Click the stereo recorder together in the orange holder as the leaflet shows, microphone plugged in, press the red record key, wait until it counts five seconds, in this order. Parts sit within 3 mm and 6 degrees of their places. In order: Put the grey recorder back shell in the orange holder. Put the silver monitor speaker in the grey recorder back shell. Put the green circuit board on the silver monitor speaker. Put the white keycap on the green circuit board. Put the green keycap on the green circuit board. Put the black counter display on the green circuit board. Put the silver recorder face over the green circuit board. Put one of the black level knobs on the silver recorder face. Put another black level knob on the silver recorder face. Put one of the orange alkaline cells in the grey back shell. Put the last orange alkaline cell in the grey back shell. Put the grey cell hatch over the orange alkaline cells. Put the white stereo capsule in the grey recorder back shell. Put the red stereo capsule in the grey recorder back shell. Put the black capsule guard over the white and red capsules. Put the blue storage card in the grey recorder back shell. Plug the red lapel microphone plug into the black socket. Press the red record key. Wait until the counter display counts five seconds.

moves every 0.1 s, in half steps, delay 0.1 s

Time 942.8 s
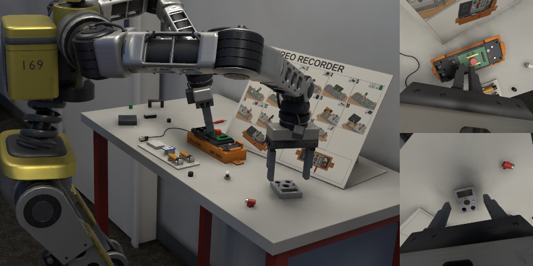C519 R557640587500600500402500479076e520556533 L512636656523597501502500400011e470555715

L502508500
L502512500
L502514500
L502518500
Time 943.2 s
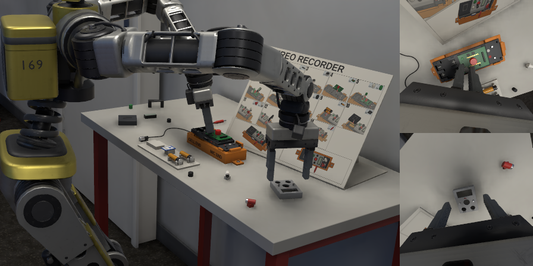C519 R556640587500600500402500479076e520556533 L512636656523597501502500400011e470555715

L502522500
L502526500
L502528500
L502530500
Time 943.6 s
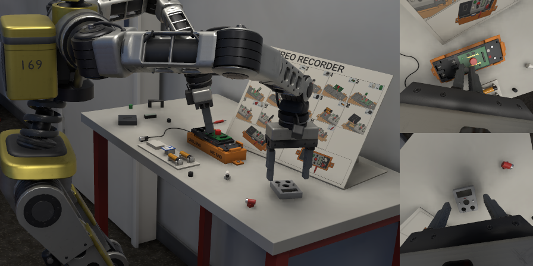C519 R556640587500600500402500479076e520556533 L512636656524597501502501400011e470556715

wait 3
L502528500
L502518500
L502506500
L502504500
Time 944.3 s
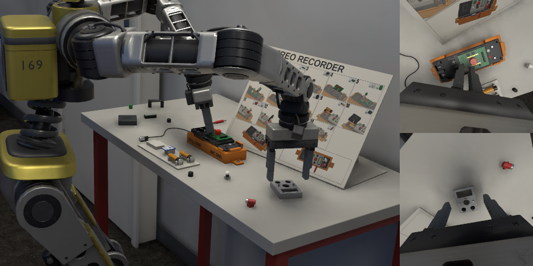C519 R557640587500600500402500479076e520556533 L512636656523597501501500400011e470555715

hold
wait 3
L502502500
L502500500500500500510
L502500500500500500508
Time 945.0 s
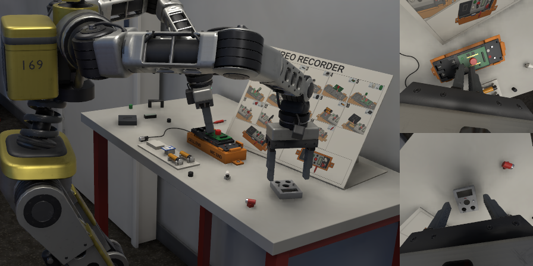C519 R557640587500600500402500479076e520556533 L512636656523597501501500400011e470555715

hold
hold
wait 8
L500500500500500500487
hold
